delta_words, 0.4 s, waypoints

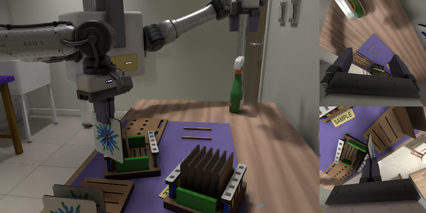R -130 203 535, 0 100 0, -65 0 -76, 2. L 312 35 990, 0 100 0, 39 0 -92, 94. Base. Camera 413, -1 32 95, 100 3 0

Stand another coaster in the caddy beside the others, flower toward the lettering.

R right 34 up 48 away 98 cw 27 close 2 L right 0 B500500500
